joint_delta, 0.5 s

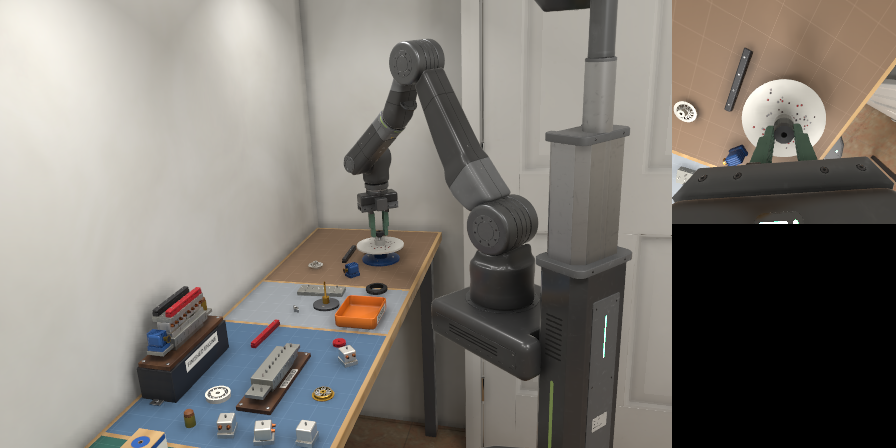R joints -7 41 89 0 49 -155, 553 -5 88, 0 0 -100, -30 -95 0, 27. Torso joints 429. Camera -888 990 688, 82 -48 -31, -53 -85 -7

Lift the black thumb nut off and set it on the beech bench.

R499487498500515512473
